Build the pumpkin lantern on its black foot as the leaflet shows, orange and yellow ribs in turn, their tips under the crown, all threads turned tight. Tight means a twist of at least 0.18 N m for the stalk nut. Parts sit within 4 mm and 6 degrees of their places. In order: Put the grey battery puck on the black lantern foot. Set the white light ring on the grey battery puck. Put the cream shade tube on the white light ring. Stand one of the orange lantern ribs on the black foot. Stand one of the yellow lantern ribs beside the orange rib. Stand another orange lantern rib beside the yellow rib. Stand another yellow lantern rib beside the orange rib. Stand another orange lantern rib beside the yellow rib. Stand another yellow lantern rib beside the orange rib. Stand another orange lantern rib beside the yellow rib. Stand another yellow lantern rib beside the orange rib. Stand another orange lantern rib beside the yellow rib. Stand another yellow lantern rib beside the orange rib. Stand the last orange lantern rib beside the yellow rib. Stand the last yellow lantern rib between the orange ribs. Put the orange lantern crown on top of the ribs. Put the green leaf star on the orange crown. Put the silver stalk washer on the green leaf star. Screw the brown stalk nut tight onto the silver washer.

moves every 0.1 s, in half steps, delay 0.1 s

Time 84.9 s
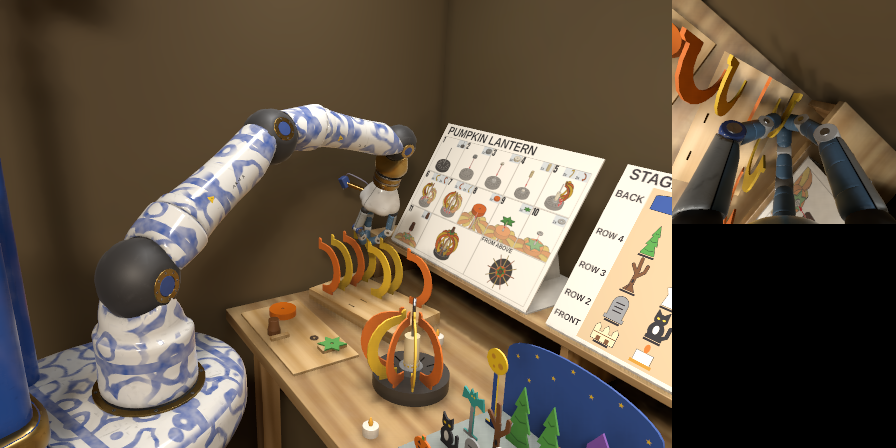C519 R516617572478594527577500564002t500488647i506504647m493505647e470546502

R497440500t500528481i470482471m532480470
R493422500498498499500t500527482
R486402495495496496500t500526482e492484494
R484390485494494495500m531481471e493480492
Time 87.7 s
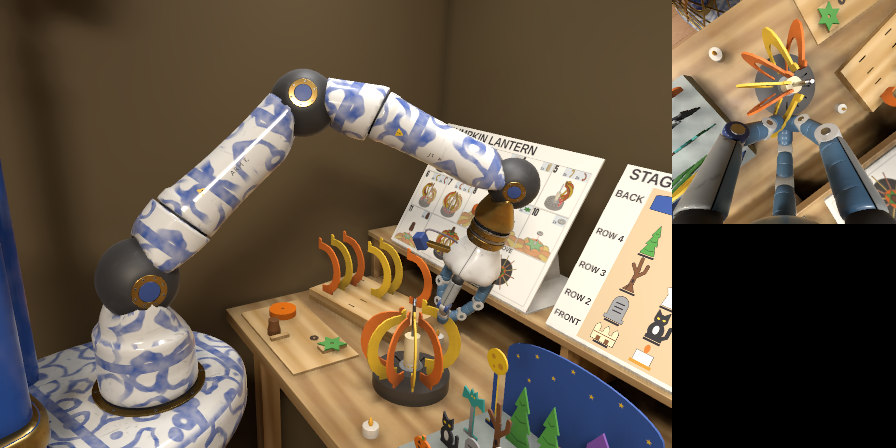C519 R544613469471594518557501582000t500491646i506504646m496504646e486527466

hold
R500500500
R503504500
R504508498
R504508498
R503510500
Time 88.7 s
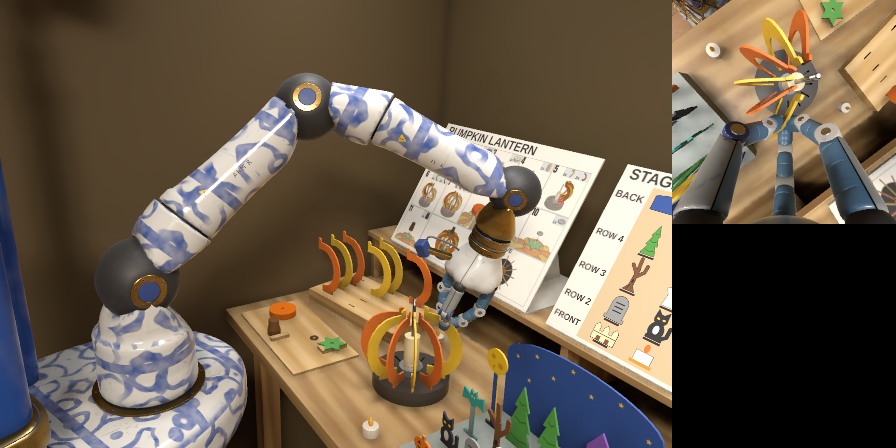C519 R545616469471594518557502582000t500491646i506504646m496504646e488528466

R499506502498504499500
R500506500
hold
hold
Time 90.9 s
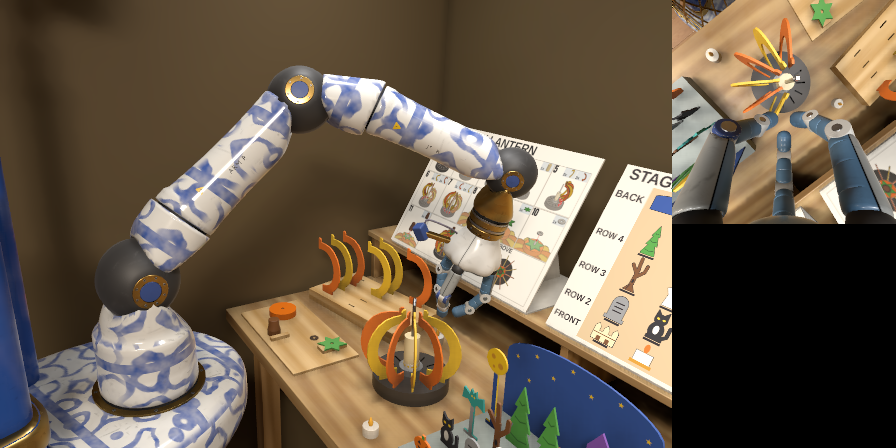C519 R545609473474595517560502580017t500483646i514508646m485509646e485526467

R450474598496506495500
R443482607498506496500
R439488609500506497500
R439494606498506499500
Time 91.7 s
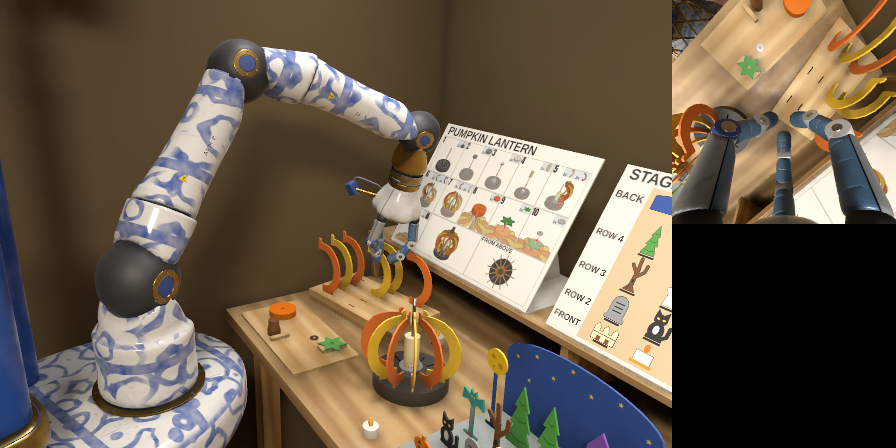C519 R519605519480596517568501573017t500483646i514508646m485509646e461517479

R437512602505510504500
R436512600506510505500
R440514595508510503500
R450514578506510505500
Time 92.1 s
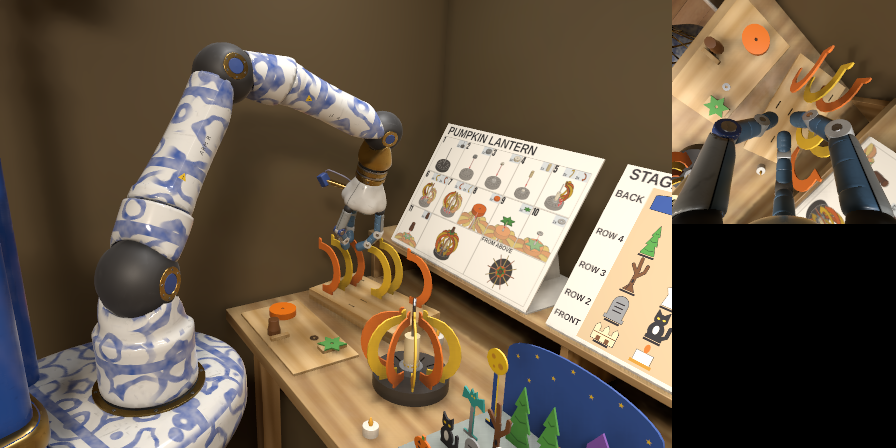C519 R505607541479595522573501568017t500483646i514508646m485509646e454519486

R463510557506508505500
R478512533506504502500e489508514
R488518516
R495516506
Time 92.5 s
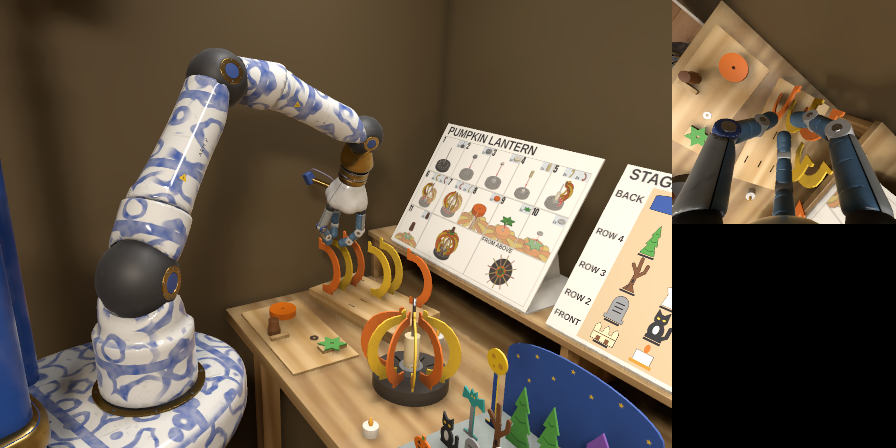C519 R497611552478594526577500564017t500483646i514508646m485509646e451521490

R500506500
hold
hold
hold
R498512503
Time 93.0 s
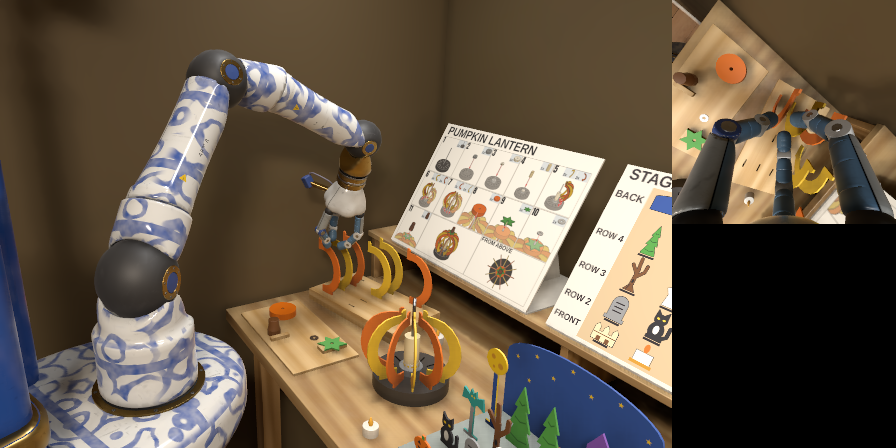C519 R497612553478594527577500564017t500483646i514508646m485509646e451521491

R495522506500502500500t500502500i498499500m502499500
R494524505t500505500i496498500m504498500
R495520504i496498500
R498510503t500505500i496497500m504497500
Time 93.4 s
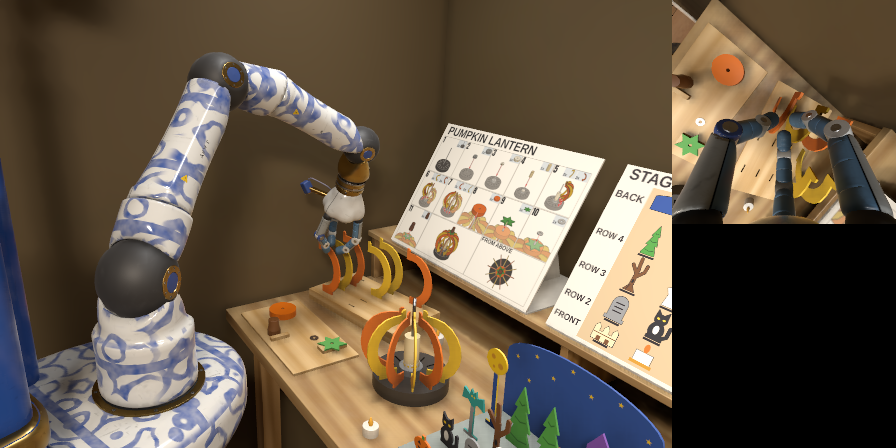C519 R496616554478594527577500564013t500486646i513508647m487508647e451523492

Rt500505500i496497500m504497500
R500500500t500501500i496497500m504497500
Rt500499500i500500499m505497500
Ri501500499m506496499
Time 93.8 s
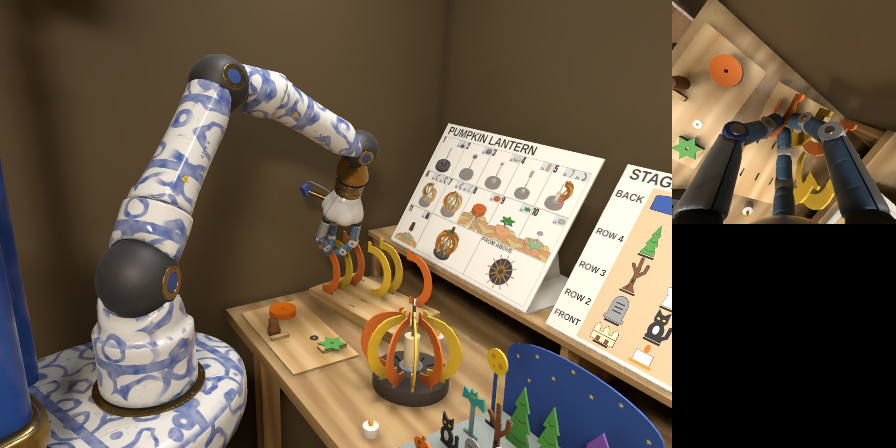C519 R496617554478594527577500564006t500489647i509506647m490506647e451523493

R500496500t500508497i492495496m507496496
R500480500t500519490i480488487m517489486
R500464500t500527483i471483476m526483475
R502464497t500527481i471482473m530482471
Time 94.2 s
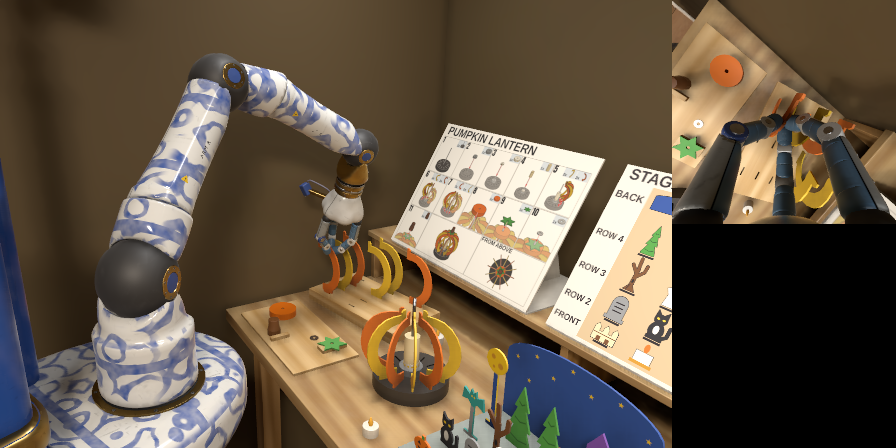C519 R496615554478594527577500564000t500490647i506504646m494504646e451523492

R507472490t500526482i471482473m529482472
R521482475497496498500
R535490456494494495500
R554494433490492493500
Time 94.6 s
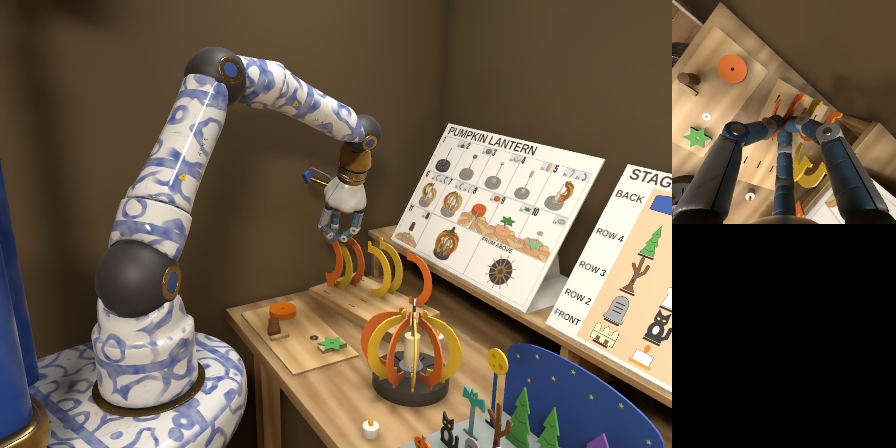C519 R498609551479594526576499564000t500491646i505504645m495504646e451520490

R567494416490488493500e523500489
R573494408490482493500
R575496406492476494500
R574498403495470496500
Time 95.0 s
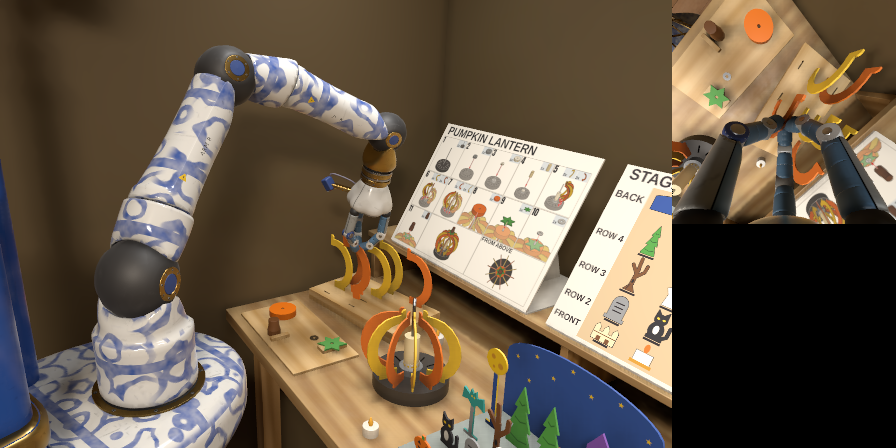C519 R512608534482597518570500571000t500491646i505504645m495504646e456520487

R573500402497466498500
R569502400499462502500
R565502396501458506500
R561502394501458508500e563526475
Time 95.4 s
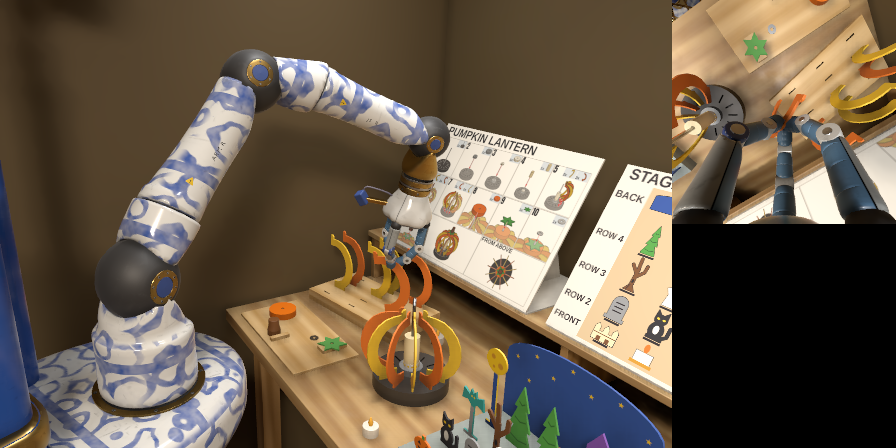C519 R528608512480597511549500587000t500491646i505504645m495504646e468521481

R558504394503460510500e566532474
R553506398502462511500
R546508404500468510500
R535508426500476507500
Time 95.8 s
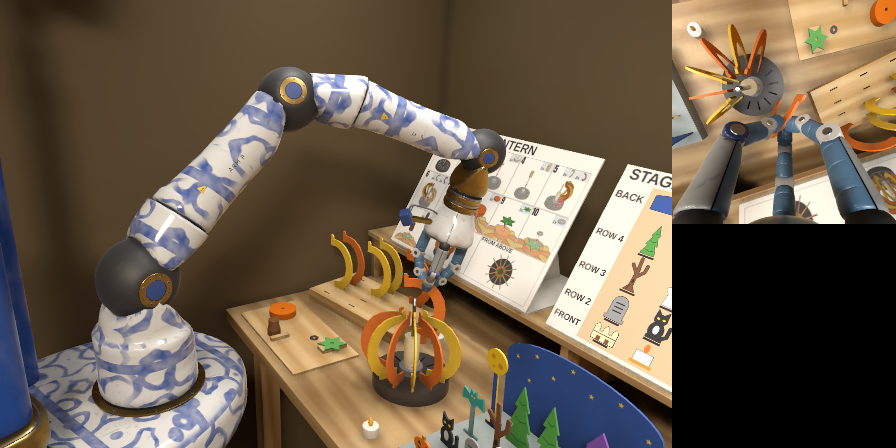C519 R541609489470595506520501598000t500491646i505504645m495504646e482528474

R524508451500486503500
R512514474499494502500
R503518492
R500514500
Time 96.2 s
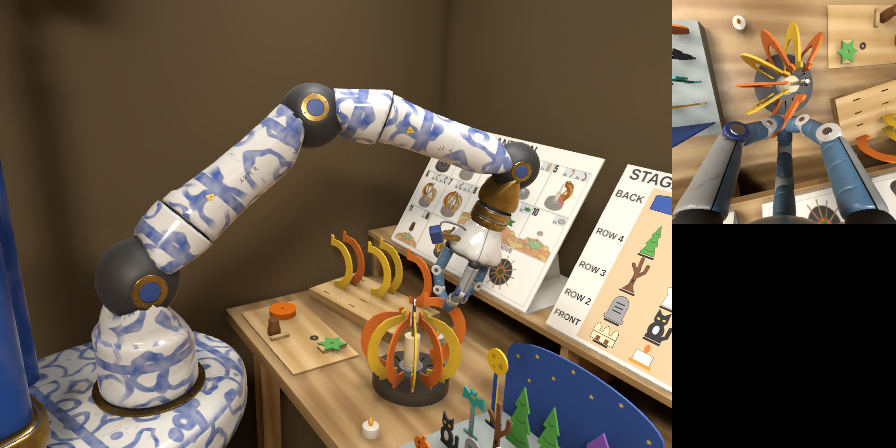C519 R547611477466594502508501600000t500491646i505504645m495504646e489532470

hold
hold
hold
hold
R499500502
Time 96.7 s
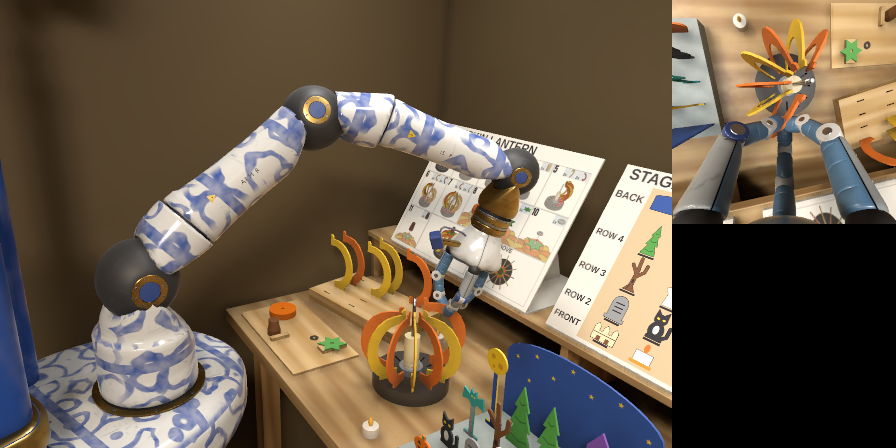C519 R547613477466594501508502600000t500491646i505504645m495504646e490533470

R498504503
R498508503
R499510502
R500510500500498500500
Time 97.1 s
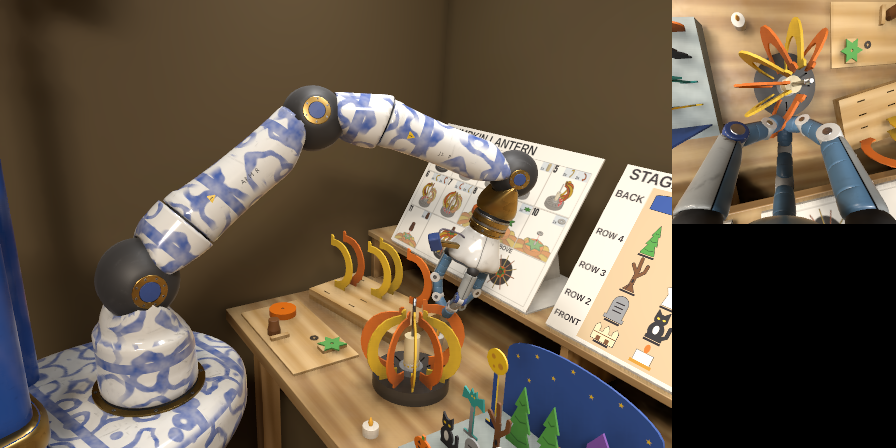C519 R546614477466594501508502600000t500491646i505504645m495504646e490533470

R503510500502498501500
R503510500502498501500
R503510500500498503500
R503508500500498503500
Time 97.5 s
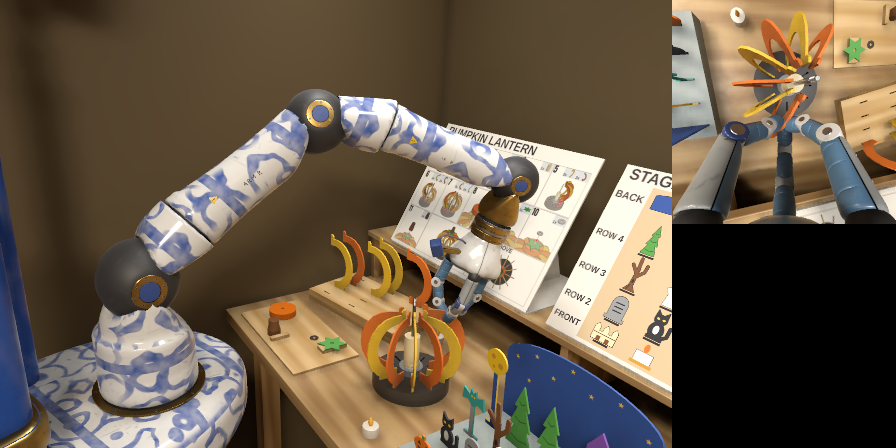C519 R547616477465594501507501600000t500491646i505504645m495504646e491534470

R503506500502498501500
R501504498502498501500
hold
hold
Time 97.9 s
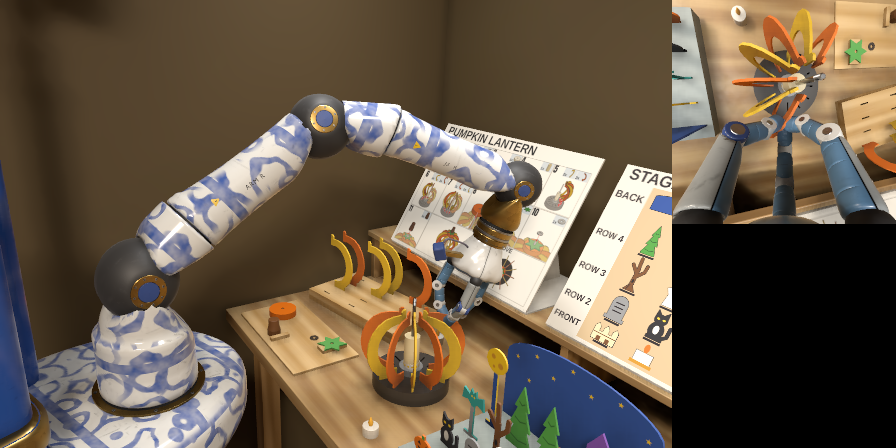C519 R547618477464593501505501600000t500491646i505504645m495504646e492536470

hold
Rt500520488i477486482m523486481
Rt500507497i491495495m509495495
Rt500499500i501500500m499500500
Rt500499500i501500500m499500500
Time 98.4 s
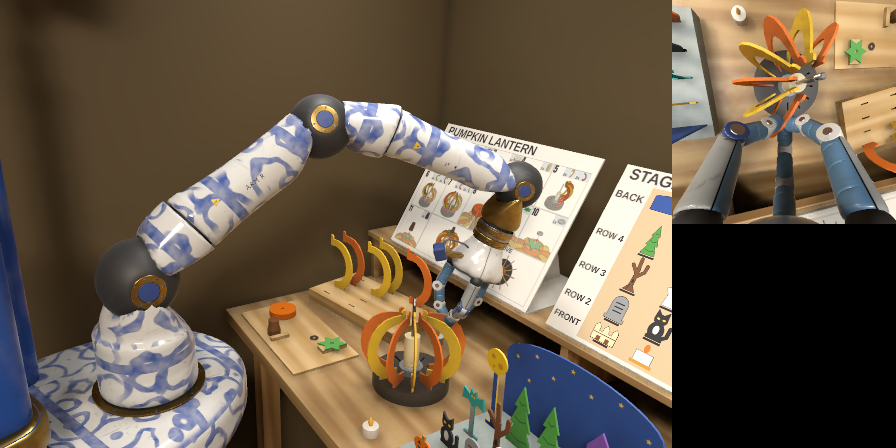C519 R547618477464593501505500600001t500490647i506505646m494505646e492536470

Rt500499499i501500499m499500499
Rt500499499i502501499m499501499
Rt500495499i504502500m495503500
Rt500494500i505502501m494503500
Rt500496500i505502501
Rt500499501m497501501
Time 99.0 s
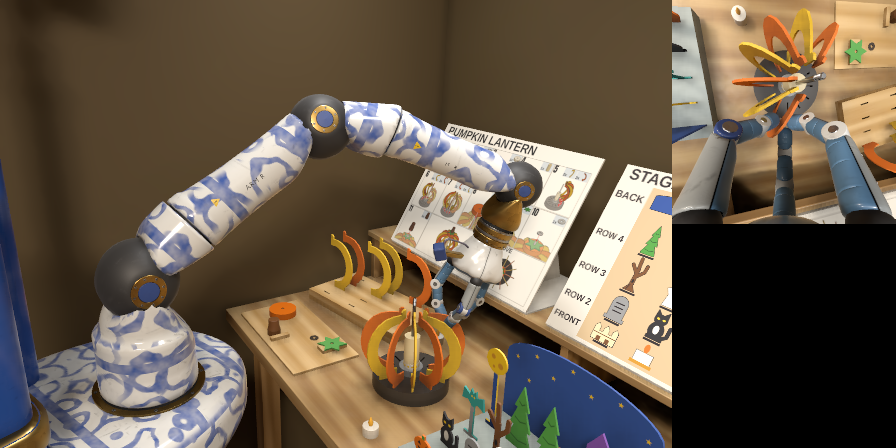C519 R547618477464593501505500600011t500484646i510507645m489507646e492536470

R502496501m498500501
R507482500t500501500
R512468501t500500499i501500501m499500500
R508468506500502500500
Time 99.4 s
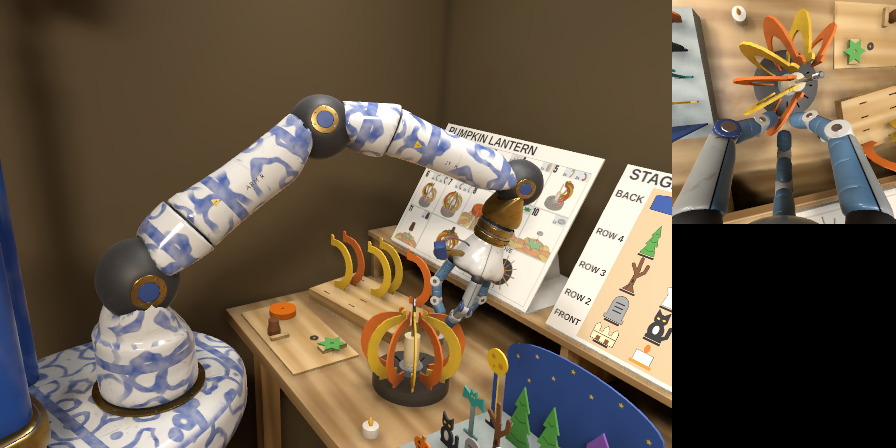C519 R548616477464593501505501600016t500483647i513508646m486508647e492536470

R503474520500506497500
R492476548499514492500t500500501
R481474576498524489500e461476533
R471480600498546489500
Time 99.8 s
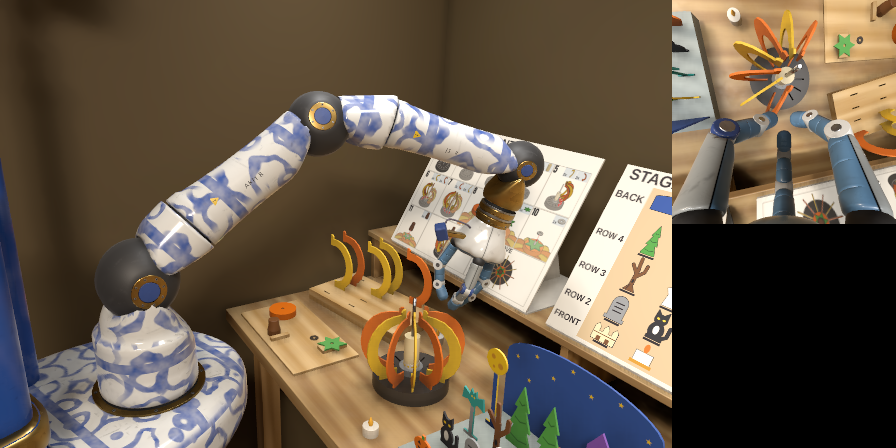C519 R548610482467594503511501599017t500483646i514508647m486508647e490534471

R466490614498564489500
R458498618499562494500
R452504619502554501500
R454508616505544504500
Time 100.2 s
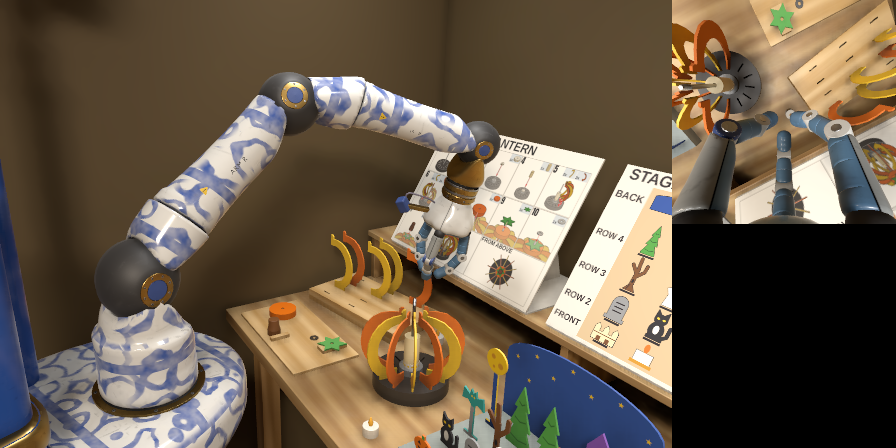C519 R541607507476596513549500587017t500483647i514508647m486508647e479529480

R456508617506534505500e470508537
R457504615506526505500e473514540
R459504609506522505500
R467504588505516504500
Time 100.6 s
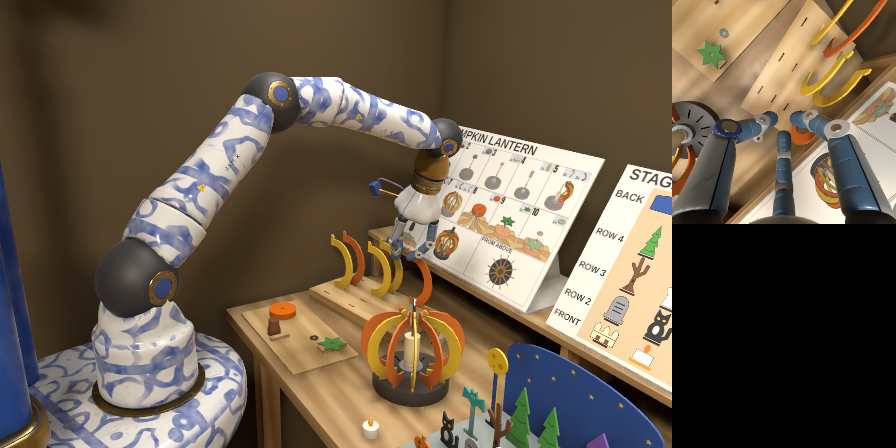C519 R531609533478595522571500570017t500483647i514508647m486508647e472530488

R475504564506510502500
R485512536504504501500
R492518514
R496512505
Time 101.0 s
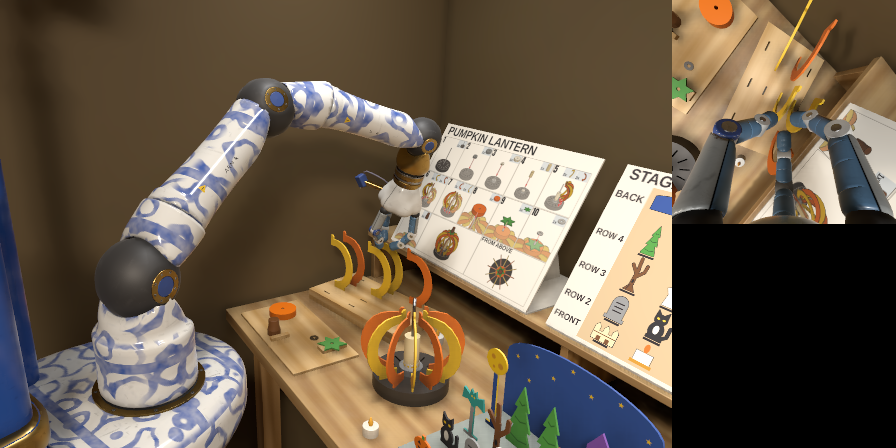C519 R525610547478594526577500564017t500483647i514508647m486508647e470533492

hold
hold
hold
hold
R498512503
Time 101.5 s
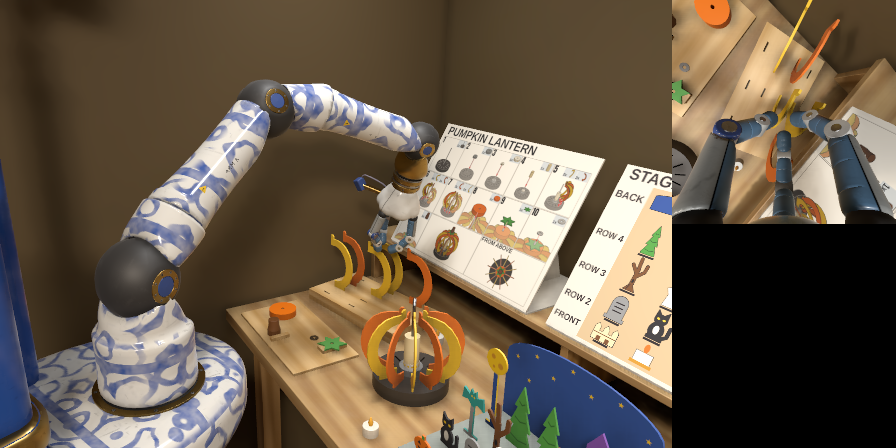C519 R524612548478594527577500564017t500483647i514508647m486508647e469533493

R495522506t500504500i497498500m502498500
R494524508t500506500i495497500m504497500
R495520506t500506500i495497500m505497500
R498512503t500506500i495497500m505498500
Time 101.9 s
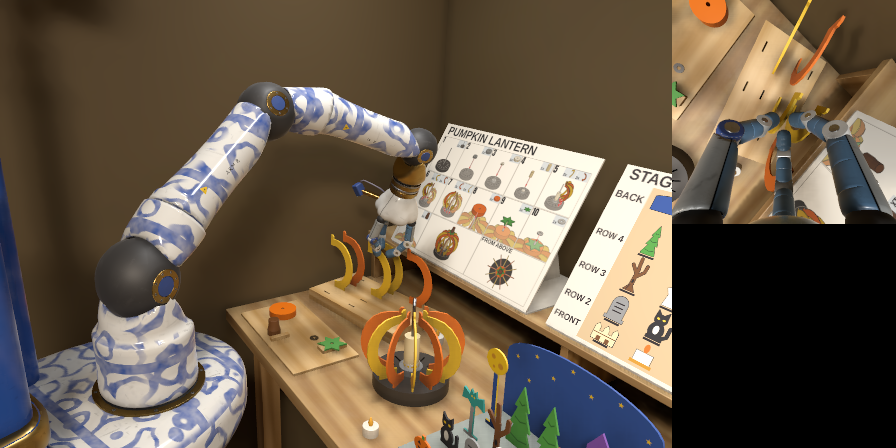C519 R524616549478594527577500564012t500487647i512507647m487507647e469534494

Rt500502500i495497500m505497500
Rt500500499i499499499m505497499
Rm506496499
Rt500513493i487491491m512492492
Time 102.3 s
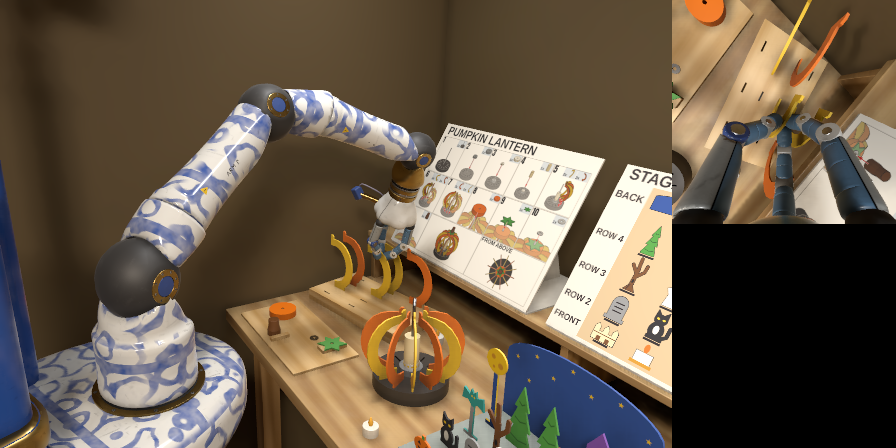C519 R523617550478594527577500564004t500489648i508505648m492505647e470535494

R500496500t500524487i475485481m522487482
R500480500t500530481i468481472m529482472
R501462498
R502462494500498500500t500527482i469481472
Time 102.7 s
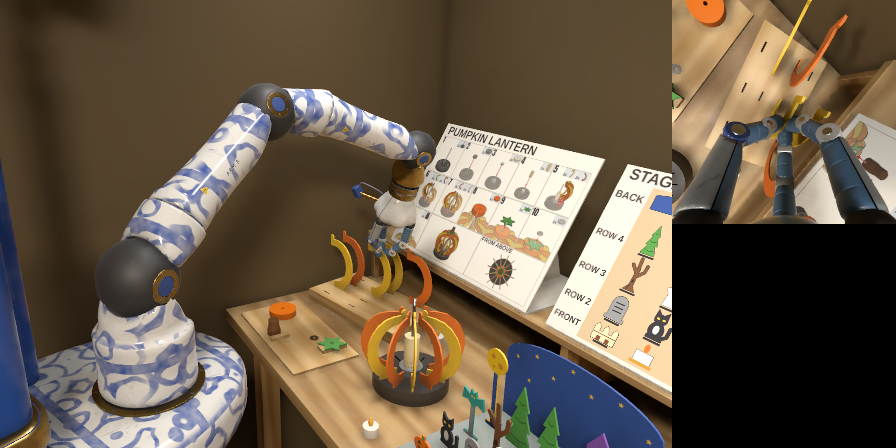C519 R523615550478594527577500564000t500492646i505505646m495505646e469534494

R504472488500494500500t500526482m529482472
R512482467498484499500
R520490440498468499500
R530494413497450498500e529504481
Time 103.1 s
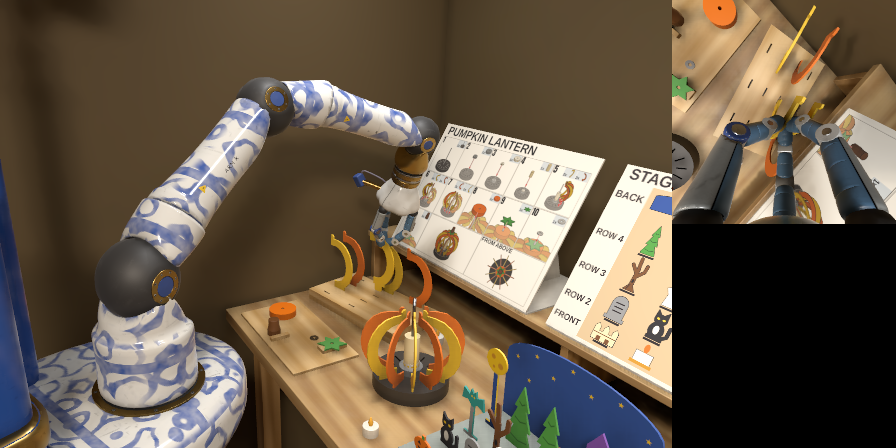C519 R525609546477594525573499568000t500492646i505505646m495505646e470532491

R536494395497434498500
R537496386496424499500
R540496383497418500500
R541498381497418500500
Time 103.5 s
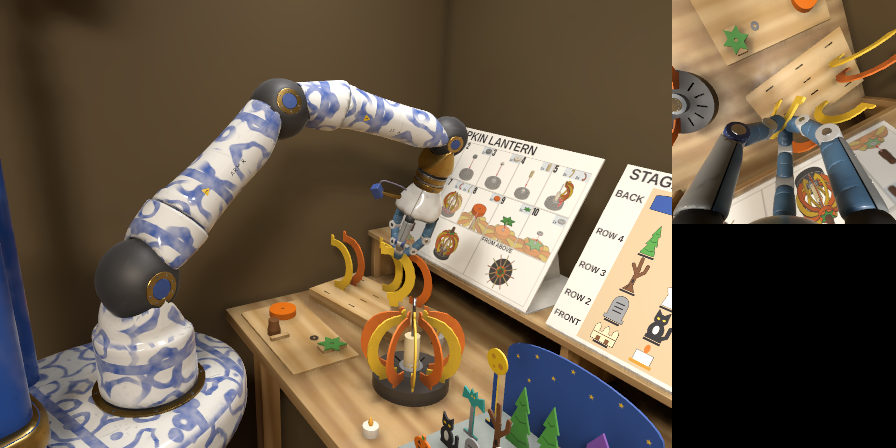C519 R532608524471595511534499594000t500492646i505505646m495505646e477532486

R537502383496424502500
R536504385496432502500
R534508393498442503500e520502480
R526510417496458502500
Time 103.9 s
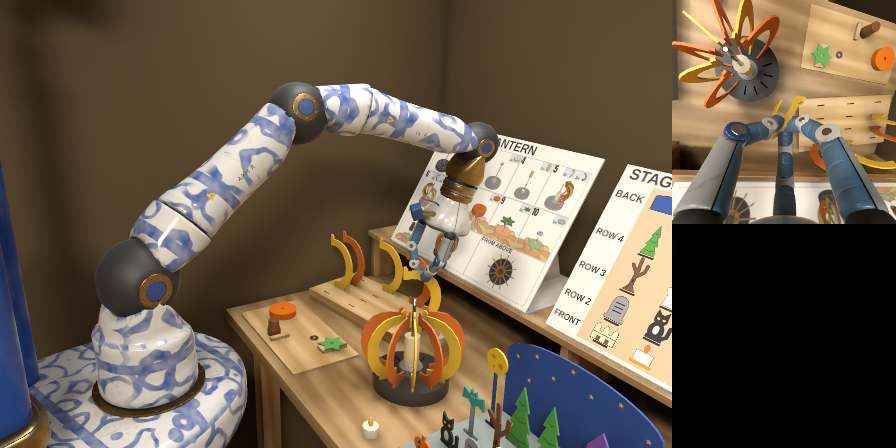C519 R540608498469595493478500598000t500492646i505505646m495505646e484532478

R519512444496474502500
R510516470
R503520490
R500514500
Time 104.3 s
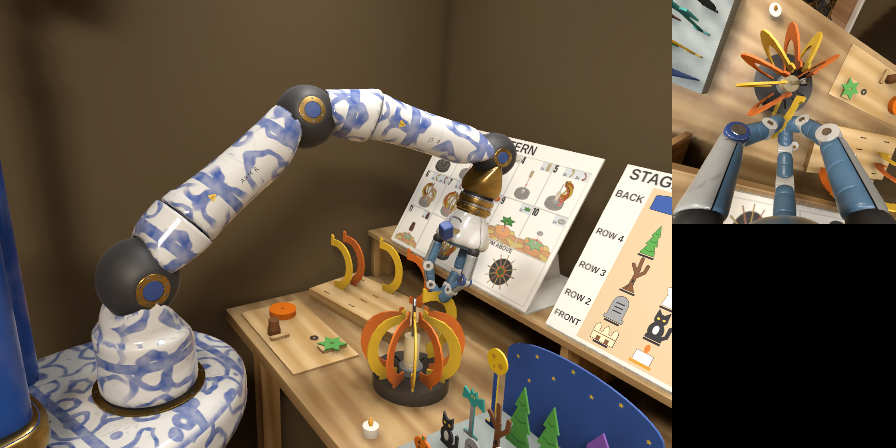C519 R545611484470594485457501590000t500492646i505505646m495505646e487533476

hold
R500500500
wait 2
R500502500
R499506502
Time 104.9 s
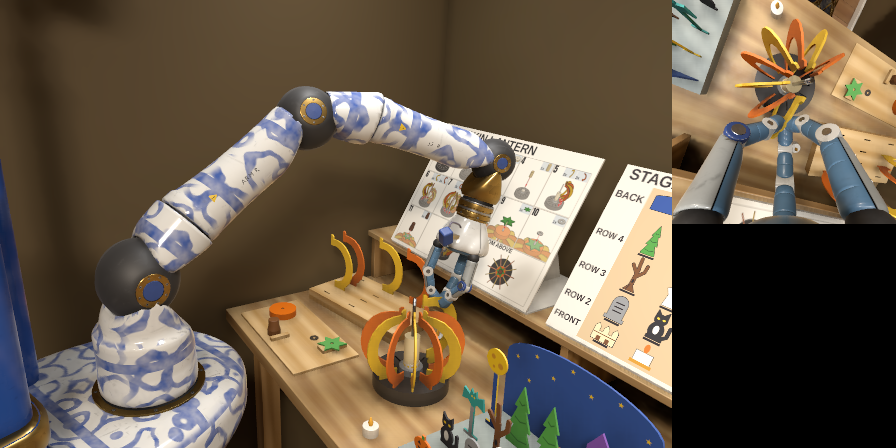C519 R545613484470594485457501590000t500492646i505505646m495505646e487534476

R499510502500498500500
R500510500
R500510500
R500510500
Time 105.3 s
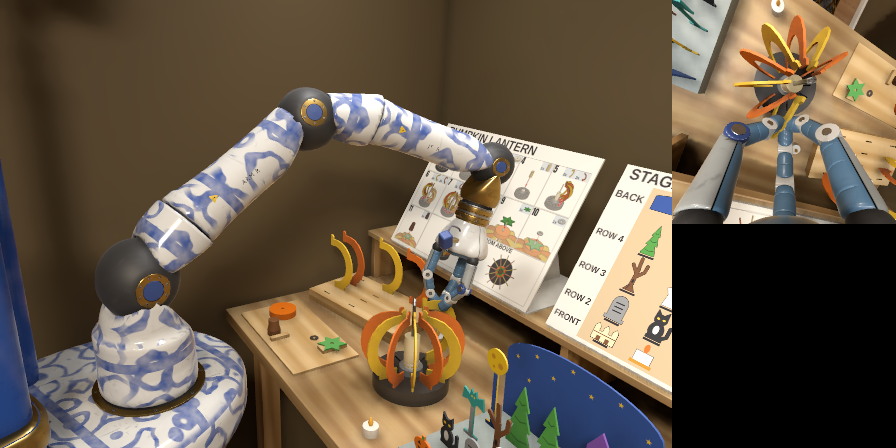C519 R545615484470594484457501590000t500492646i505505646m495505646e487534476

R500510500500498500500
R500508500
R500506500500498500500
R502506501
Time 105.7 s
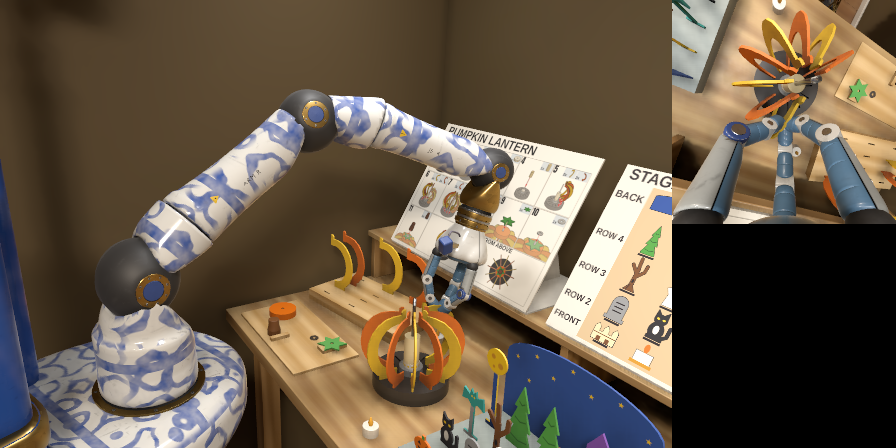C519 R545617484470594484456501590000t500492646i505505646m495505646e488535477

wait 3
Rt500514492i483489488m516490488
Rt500501500i499500500m501500500
Rt500499500i501500500m499500500
Rt500499499i501500499m499500499
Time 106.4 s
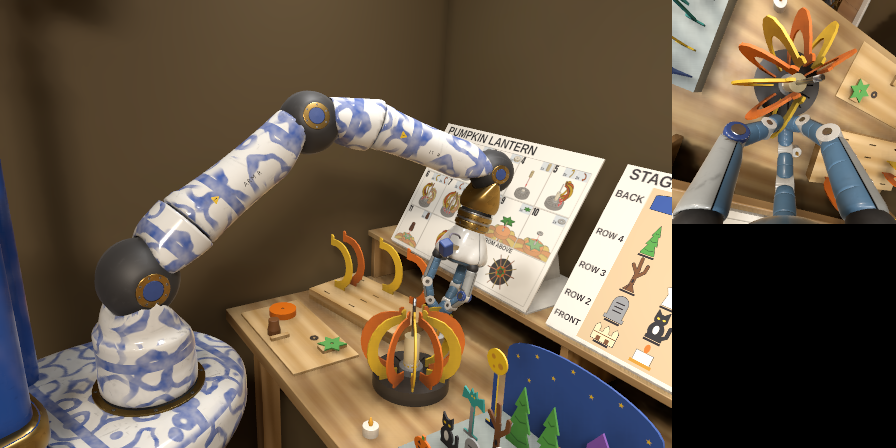C519 R545618484470594484455501589002t500490647i506506647m494506647e488536477

Rt500499499i501500499m499500499
Rt500498499i502501499m498501499
Rt500494500i506502500m494503500
Rt500493500i506502501
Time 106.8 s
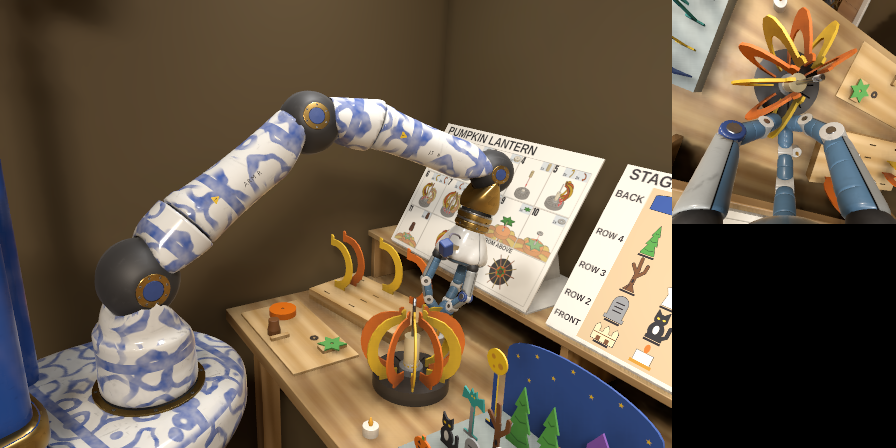C519 R545618484470594484455501589006t500488646i508507645m492507646e488536477

Rt500497500m495501501
hold
R502490501
R508474503i501500500m499500500
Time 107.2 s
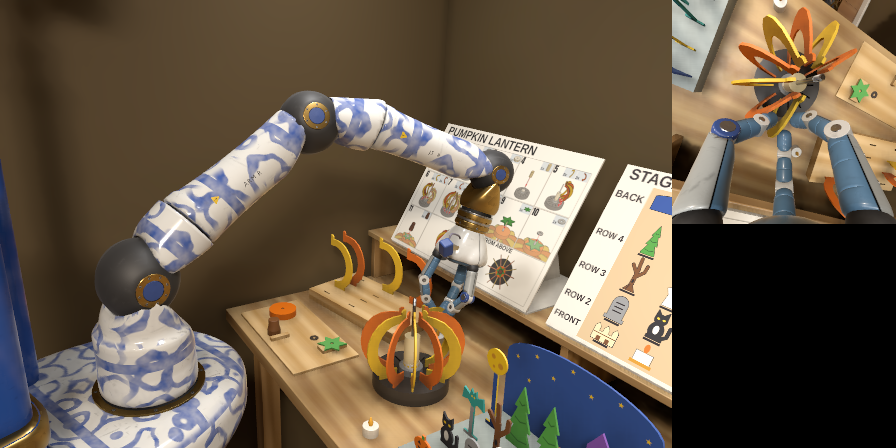C519 R545617484470594484455501589016t500483646i513509646m487508647e488536477

R508468509
R504474515i501500500
R491480533501506496500
R478482556503516492500
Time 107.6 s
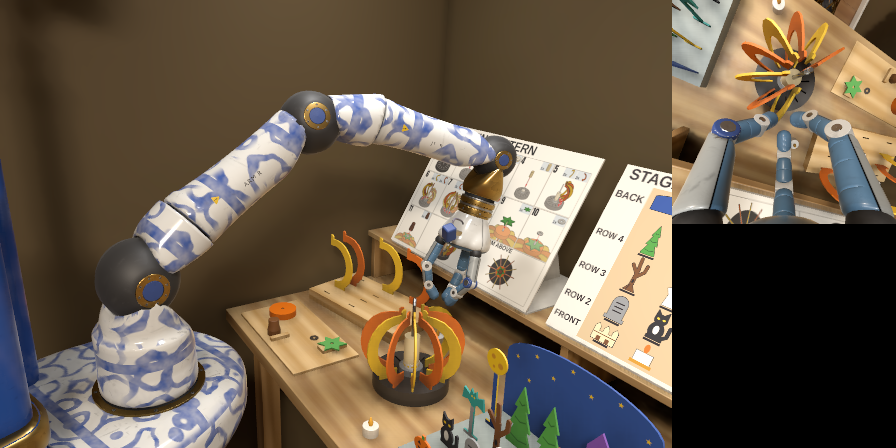C519 R546612487471594484456501590017t500483646i514508647m486508646e488535477

R465482581504528491500m499500500
R457484602504544491500
R451490610503558492500e459490535
R450496612502570497500e461496536
